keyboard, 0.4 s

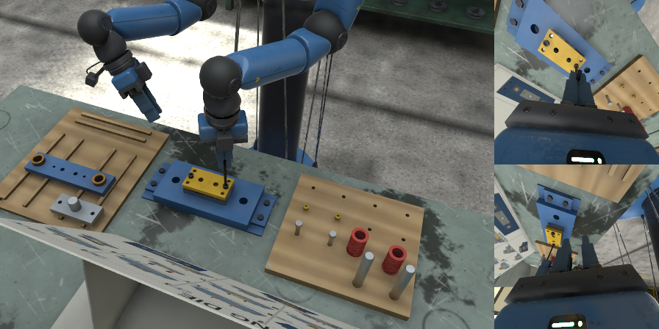R -215 707 776, 45 85 -25, -3 30 95, 22. L -43 711 631, 0 100 0, 99 0 13, 5. Base. Camera 842, 1 75 66, 100 -1 0

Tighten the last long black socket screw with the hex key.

L> a1 w2 x5
